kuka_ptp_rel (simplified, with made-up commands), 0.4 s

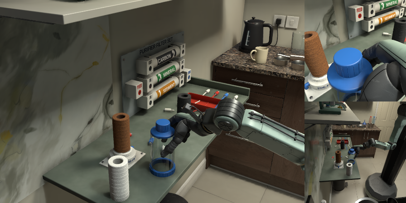R joints 2 -1 114 -30 -70 88, 623 -99 100, 62 13 -78, 21 -98 1, 72, tips 20 10 149, 31 101 150, 8 101 150, -14 51 67. Torso joints 759. Camera 511 745 646, 16 -89 -42, -98 -17 0

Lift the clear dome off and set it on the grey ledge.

PTP_REL {A1 0.12, A2 -0.07, A3 0.27, A4 0.10, A5 -0.09, A6 -0.19}
GRIP(76.3)
SET_thumb({thumb_x 0.7, thumb_y -3.5, thumb_z -0.1})
SET_index({index_x 0.9, index_y 3.5, index_z 0.0})
SET_middle({middle_x 1.0, middle_y 3.3, middle_z -0.1})
